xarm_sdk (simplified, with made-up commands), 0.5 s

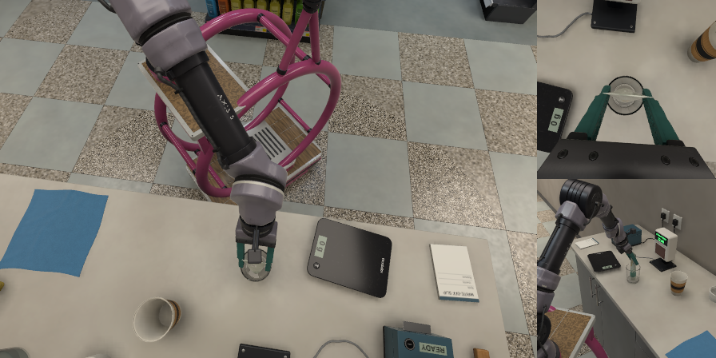R 390 601 136, 33 33 -88, 71 -70 0, 51. Camera 395 655 762, -24 -30 -92, -80 60 1
arm.set_servo_cartesian([389.8, 601.5, 135.7, -179.9, -27.8, 45.2])
arm.set_gripper_position(545)

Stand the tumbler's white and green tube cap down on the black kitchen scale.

arm.set_servo_cartesian([390.3, 601.6, 171.5, -179.9, -28.1, 45.2])
arm.set_gripper_position(513)
